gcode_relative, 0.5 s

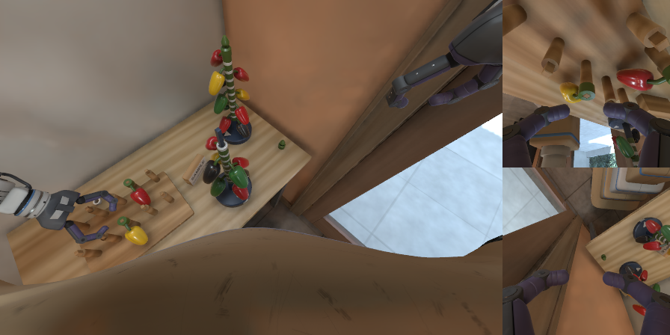R 286 -279 1218, 15 0 -99, -4 100 0, 39, tips 0 -28 130, 0 27 131. L 203 391 902, -6 -48 -88, 99 -13 0, 39, tips 0 28 130, 0 -27 130. Base. Camera 78 -2 1436, 45 -3 -89, -6 -100 0

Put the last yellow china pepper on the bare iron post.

T1 G91 G1 X0.0 Y0.0 Z0.0 A0.0 B0.0 C0.0 S39.5
T2 G91 G1 X1.1 Y-2.5 Z0.5 A0.0 B0.0 C0.0 S38.7
